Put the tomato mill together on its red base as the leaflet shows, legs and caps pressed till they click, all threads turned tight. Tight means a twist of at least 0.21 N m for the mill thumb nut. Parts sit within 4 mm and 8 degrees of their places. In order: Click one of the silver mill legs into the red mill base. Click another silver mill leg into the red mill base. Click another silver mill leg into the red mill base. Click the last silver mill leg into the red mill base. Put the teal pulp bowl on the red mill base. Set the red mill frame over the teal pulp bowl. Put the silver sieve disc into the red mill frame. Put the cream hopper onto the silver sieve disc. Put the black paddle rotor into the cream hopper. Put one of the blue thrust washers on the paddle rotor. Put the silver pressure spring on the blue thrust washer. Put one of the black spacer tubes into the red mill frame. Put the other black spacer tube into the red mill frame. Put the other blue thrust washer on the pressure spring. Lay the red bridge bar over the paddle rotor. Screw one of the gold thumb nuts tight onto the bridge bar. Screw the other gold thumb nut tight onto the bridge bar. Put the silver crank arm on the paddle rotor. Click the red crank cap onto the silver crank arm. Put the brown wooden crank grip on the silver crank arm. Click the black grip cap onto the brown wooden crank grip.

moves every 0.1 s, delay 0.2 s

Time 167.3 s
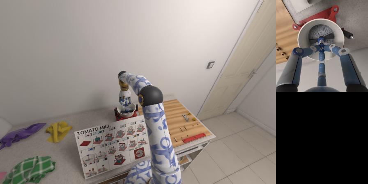C535 R478635396500600501416499554013t500485645i513507645m488506645e515561324

R500505500
hold
hold
R501502499
R501504499500500499500
R501505500
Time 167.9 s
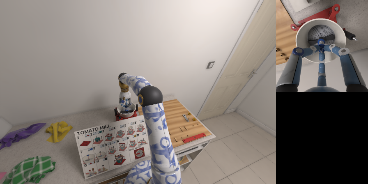C535 R478638396500600501416499554013t500485645i513507645m488506645e515561324

R501504500
R501502500
R501500500500501500500
R500500500
hold
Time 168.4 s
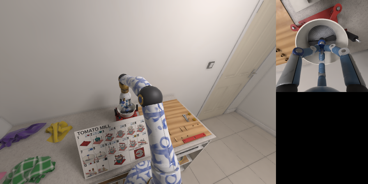C535 R478640396501600501416500554013t500485645i513507645m488507645e515562324

hold
R500499500t500498500i500500499m500500499
Rt500492501i506504500m494504500
R500499500t500489501i510506501m489507501
R500499500i509506502
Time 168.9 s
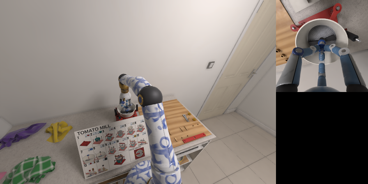C535 R478640396501600501416500555017t500482645i514508645m487507645e515562324

R500496500t500495501
R500493500
R500486500
R500481500
R500479500
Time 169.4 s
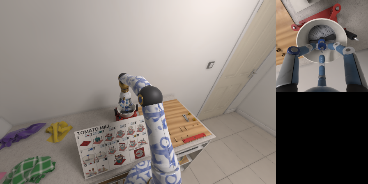C535 R478636396501600501416500555037t500473647i523513647m477513646e515561324

R500481500
R500489500
R500496500
hold
hold
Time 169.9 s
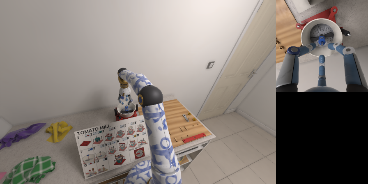C535 R478629396501600501416500555038t500473647i523514647m477513646e515561323

Rt500497501i503501501m497502501
Rt500484504i514508504m486508504
Rt500467504i531518504m469518504
Rt500458501i540523500m460523500
Rt500465497i534519496m467519496
Rt500478495
Rt500488496i508505497m492505497
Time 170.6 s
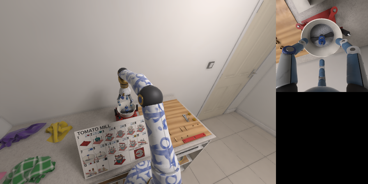C535 R478629396501600501416500555118t500433651i558533651m442533651e515561323

hold
Rt500498499
Rt500501500
R507500498500499500500t500510501i496497500m505497500
R519501494t500514501i491494500m510494500
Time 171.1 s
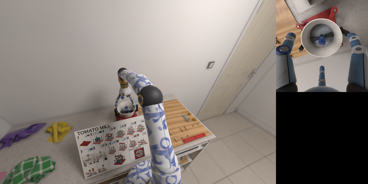C535 R478629396501600501416500555142t500417646i571541647m429541647e515561323

R533502489500499500500i491495500m510494500
R545503485500498500500t500508499i491495499m509495499
R551504483500497500500t500505499i491495499m509495499
R553506482499496500500t500504500i491495500m510494500
R553510482499496499500t500505500i490494500m511494500
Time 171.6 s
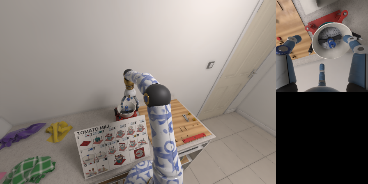C535 R494630392500600501415500552117t500433647i558534647m443533647e524553314

R552515483500496499500t500507500i490494500m511493500
R550518483500496500500t500508500i490494500m510494500
R550520484499496500500t500508500i490494499m511494497
R550520484499496499500t500508500i490494495m511494493
R550520484500496499500t500508500i490494491m507496494
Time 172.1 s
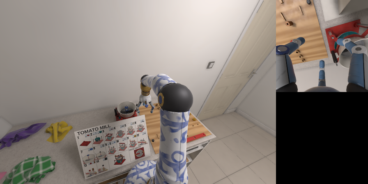C535 R522637382500600501411499546087t500443647i543525647m459524646e532548305

R550520483500496500500t500508500i494497494m504497494
R550520483500496500500t500511494i496498494m502498495
R550520484500495499500t500512491i498499497
R550520484500495499500t500508495i497498498m503499498
R550521484500496500500t500502502i495497498m505497498
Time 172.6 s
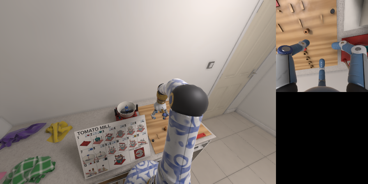C535 R548649373500600501408499538059t500458643i531518637m469517637e540547302

R550521484500496500500t500500499i500500499m500501500
R550520484500496499500t500502497i500501500m499500500
R549521484500496499500t500503497i498499499m502499499
R549522484500496499500t500501498i502501501m498501501
R549522485500496500500t500500498m498501501
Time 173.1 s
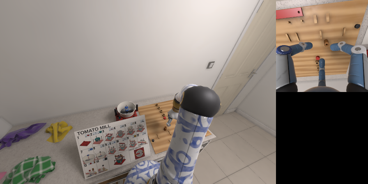C535 R575660365500600500405500530052t500464639i529517636m471517635e550550304

R549522484500497500500
R550522484500497499500
R549522484501497499500
R548523485501498499500
R542521487500498499500
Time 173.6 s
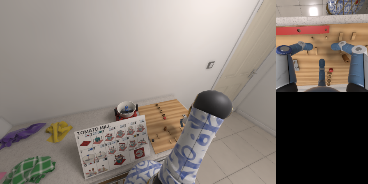C535 R602672356499600499403499524054t500465636i530517636m470517636e565557307

R532518490
R520513494
R509506497
hold
hold
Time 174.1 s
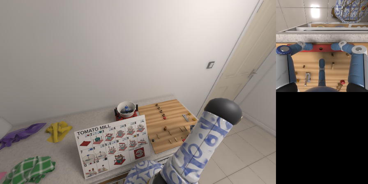C535 R619681350499600499402500521054t500465636i530518636m470517636e575564308

hold
hold
R499509501501500500500t500502498i498499497m502499497
R499517501t500503498i497498499m503498499
R499518500t500509496i489493496m511494496
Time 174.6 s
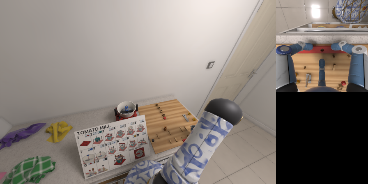C535 R619683351500600500402500521053t500466636i530517636m470517635e576565308

R499513500t500502498i499500500m501500500
R499507500t500504499i492496494m508496494
Rt500496501i504503500m496503500
Ri505503500m495503500
Rt500495501i507504501m494504501
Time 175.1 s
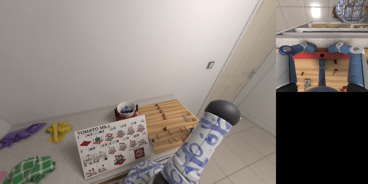C535 R619688351500600500402500521038t500472632i523513631m477513631e578567310

Rt500503501i499500501m501499501
R500502500t500509501i492495501m508495501
Ri491495501m509494501
R500503500t500510501i490494501m510494501
Rt500499499i500500499m502499498
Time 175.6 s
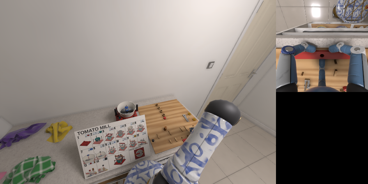C535 R619688351500600500402500521034t500476633i521512632m477513633e578567310

Rt500501497i498500497m505496496
R499503500t500503496i495499495m509494494
Rm509493495
Rt500505498i493499497m510493495
Ri493500498m510493496
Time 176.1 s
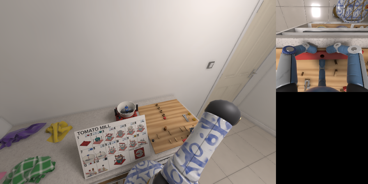C535 R619688351500600500402500521031t500477631i519509631m478513631e578567310

hold
hold
R499494500
R496488501
R485479504
R471472508
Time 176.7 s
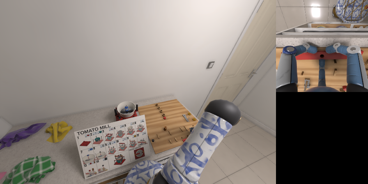C535 R618686351500600500402500521030t500478631i518509631m477513632e576566309

R457469513i494502497m510492494
R448470516499500500500
R444472517
R442473517498499500500
R442473518
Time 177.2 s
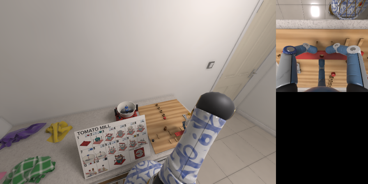C535 R595671358501600500402501521030t500478631i518509631m476512632e560555306

R442473518498500501500
R442474518i494503498
R441475518
R440476518499500500500
R441476519498500500500i495498497m512495495
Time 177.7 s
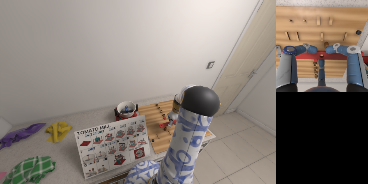C535 R564657367501600498402501521030t500478631i518509631m476512632e545548303

R441477519
R441478519498500501500
R441478518
R440478519i494502497m509493495
R441479519499500500500
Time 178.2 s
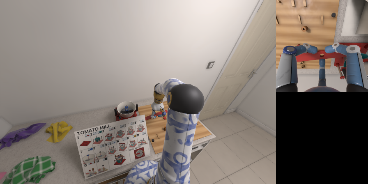C535 R533645377502600496402502522028t500478631i518506630m478514632e535548306

R441479519
R440481519499500501500
R439483519499500501500i493503498m509492495
R441486519
R444490518
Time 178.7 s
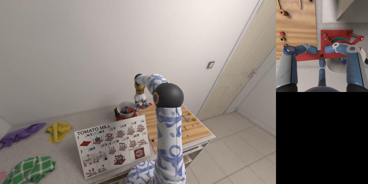C535 R501634387502600494402503522028t500478631i518506630m478513632e525554316

R454495515500500501500
R467499511
R483500505
R494499501t500504498i494504498m510491494
R500499500
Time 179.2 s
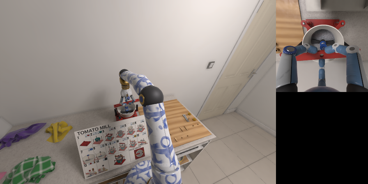C535 R479632394502600493402503522028t500478631i517507630m477513633e515563325

hold
hold
hold
R500506500499501502500i496500498m512495495
R500513500497501504500
R500514500498501503500
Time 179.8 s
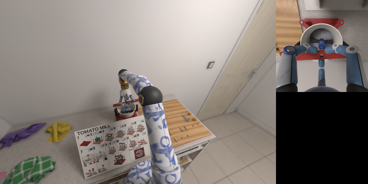C535 R479632394501600494402503522028t500478631i517507630m476512633e516563326

R500510499
R500508499i494502497m509493495
R500507500
R501505500
hold
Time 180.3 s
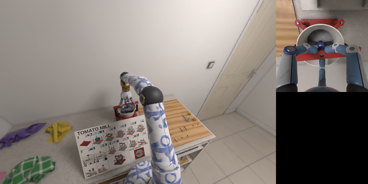C535 R479638394498600492403500523028t500479631i518506630m478513632e516564327

hold
R500496501
R500489501499500500500
R500484501
R501483501i493503497m509492495
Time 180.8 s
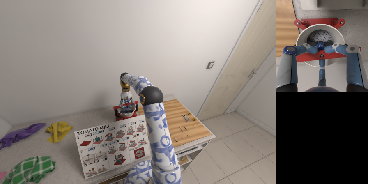C535 R479637394498600492403500523028t500479631i518506630m478513632e516563327

R501489501
hold
hold
R500507499499500500500
R499513498498500500500
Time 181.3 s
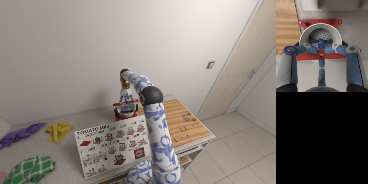C535 R479632394498600491403500523028t500479631i517506630m477512632e516563327

R500513499
R500509499
R500508499
R500508500
R500505500
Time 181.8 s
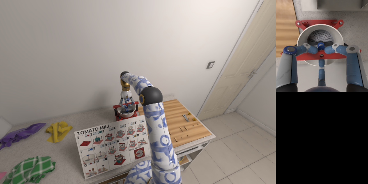C535 R479638394498599489403500523028t500479631i517507630m477512632e516565328

hold
Ri494503498
hold
R500500500
R501504500
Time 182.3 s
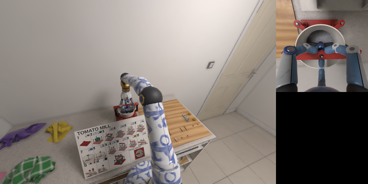C535 R479640394498599489403500523028t500479631i517507630m476512632e516565328

R501508501499501499500
R501508501
R501506501
R501503500
hold
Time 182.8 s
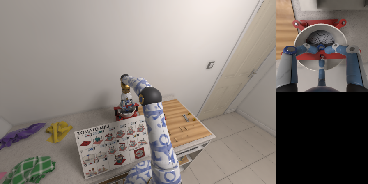C535 R479643394499599488403501524028t500479631i517507630m476512632e516566329

hold
Rt500501499i497501499m505496498
Rt500501500i499500500m501500500
Rt500499500i501501500m499500500
R501499500t500498500i502501500m499500500
R500496500t500497500i503502500m498500500
